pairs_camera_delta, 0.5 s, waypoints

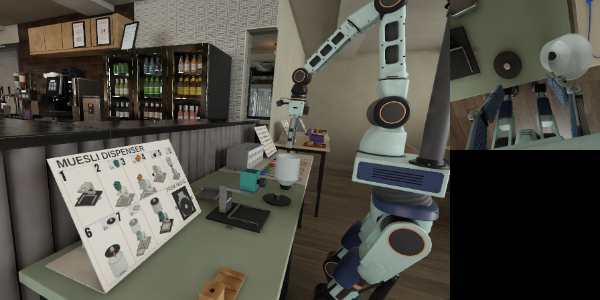R 294 -34 992, -10 97 23, 39 -17 90, 89. Base. Camera 383, 5 -98 -17

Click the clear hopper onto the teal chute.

position x=+36 y=-6 z=+118 rotation rx=-2.6 ry=+0.7 rz=-2.3 grip=+49 | base forward=+0 left=+0 turn_left=+0.0
